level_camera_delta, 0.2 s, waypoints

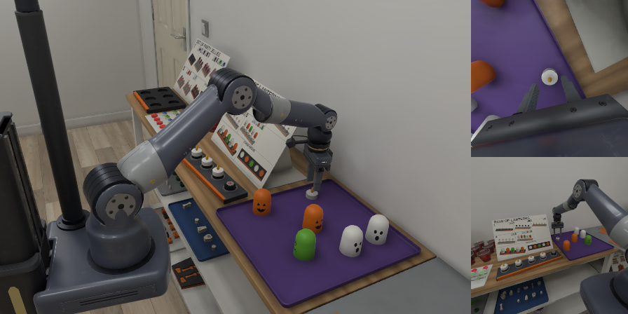R 265 680 1067, 1 100 0, -19 0 98, 47. Base. Camera 738, 1 48 87, 100 -2 0

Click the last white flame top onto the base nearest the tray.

R501511500 B500500500
